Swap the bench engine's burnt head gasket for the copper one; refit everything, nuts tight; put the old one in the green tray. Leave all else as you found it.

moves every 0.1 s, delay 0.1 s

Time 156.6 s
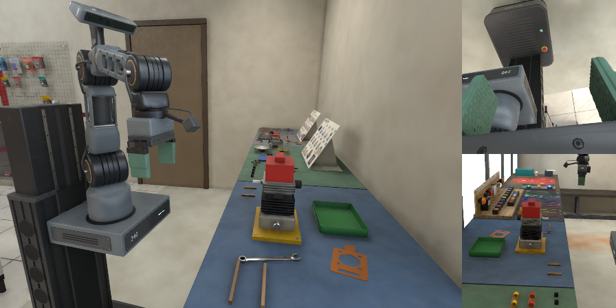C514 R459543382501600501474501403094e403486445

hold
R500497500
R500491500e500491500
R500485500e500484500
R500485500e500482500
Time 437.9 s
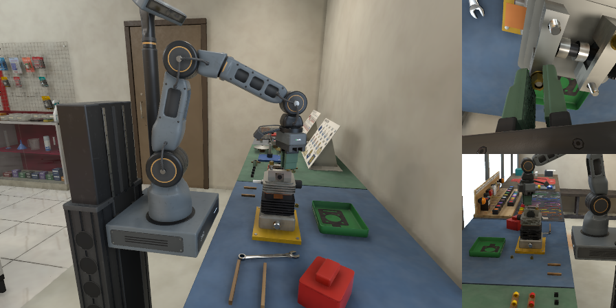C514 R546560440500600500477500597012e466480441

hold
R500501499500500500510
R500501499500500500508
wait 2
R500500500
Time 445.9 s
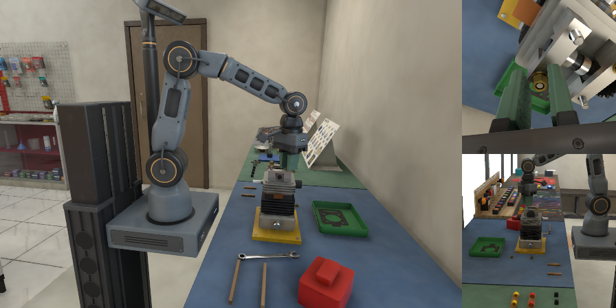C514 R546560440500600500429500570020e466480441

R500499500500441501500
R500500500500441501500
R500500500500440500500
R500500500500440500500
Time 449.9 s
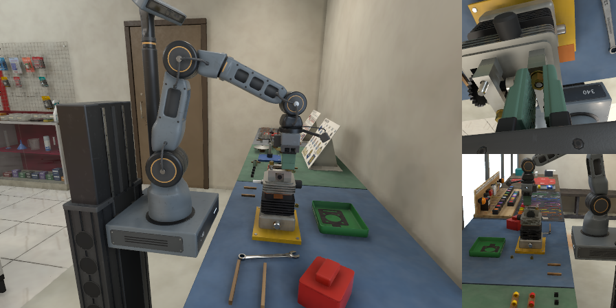C514 R545560440500600500451500413012e466480441

R502500499500560499500
R502500499500559499500
R501500499499559499500
R501500499499559499500
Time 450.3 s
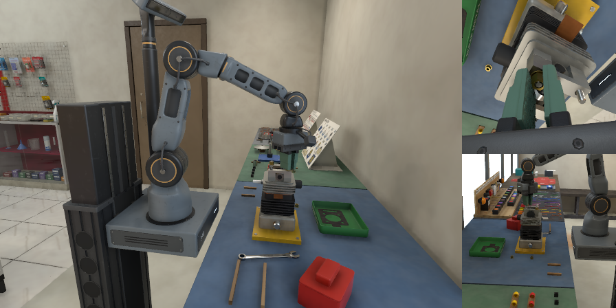C514 R545560441499600501404500471012e466480441

R501500499500559499500
R501500499500559499500
R501500499499560499500
R501500499499560499500
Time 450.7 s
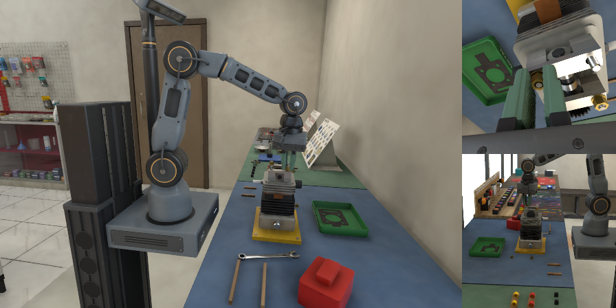C514 R546560440500600500416500555012e466480441

R500500499500559499500
R500500499500555499500
R500500499500535500500
R500500499500513500500
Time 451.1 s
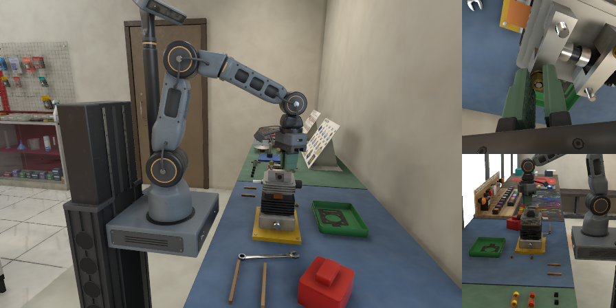C514 R546560440500600501474499597012e466480441

hold
hold
R500500499500500500510
R500500499500500500508
hold
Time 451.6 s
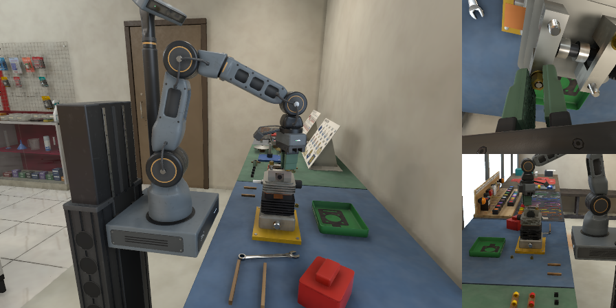C514 R546560440500600501477500597015e466480441

hold
R500500500500496500500
R500500501500475500500
R500500500500454500500
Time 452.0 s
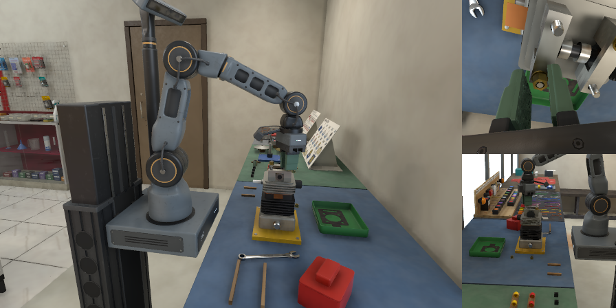C514 R546560440500600501463500593020e466480441

R500500500500443500500
R500500500500441500500
R500500500500441501500
R500500500500441501500
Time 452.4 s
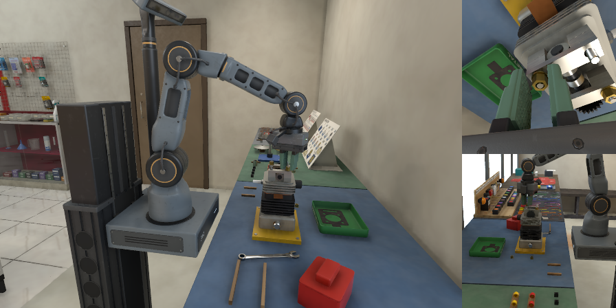C514 R546560440500600500406500533020e466480441

R500500500500440500500
R500500500500440500500
R500500500500441500500
R500500500500441501500
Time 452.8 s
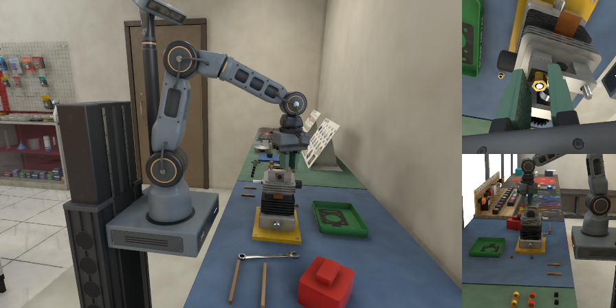C514 R546560440500600500414500449020e466480441

R500500500500441501500
R500500500500441500500
R500500500500441500500
R500500500500440500500
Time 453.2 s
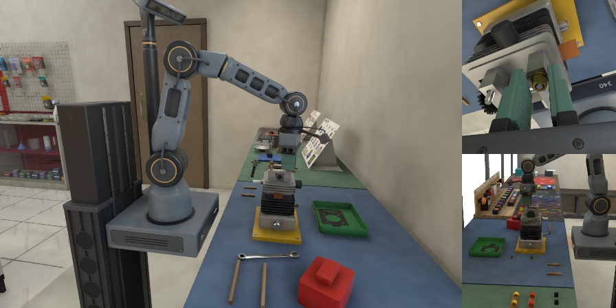C514 R546560440500600500484500401020e466480441

R500500500500440501500
R500500500500441501500
R500500500500441500500
R500500500500441500500
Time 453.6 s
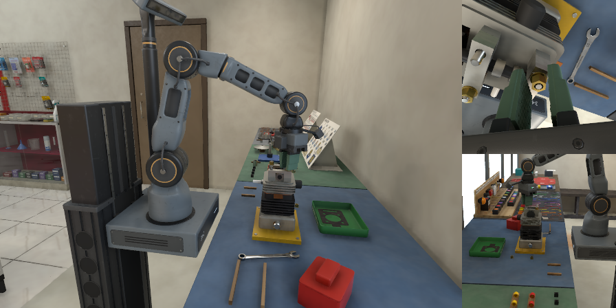C514 R546560440500600500573500432020e466480441

R500500499500441500500
R500500500500441500500
R500500500500441501500
R500499500500440501500
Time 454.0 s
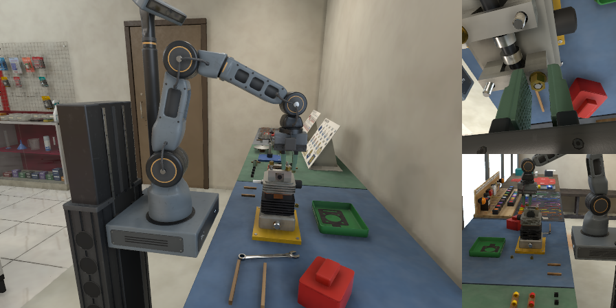C514 R546560440500600500600500501020e466480441

R500500500500440500500
R500500500500445500480
R500500500500465500500
R500500500500487500500
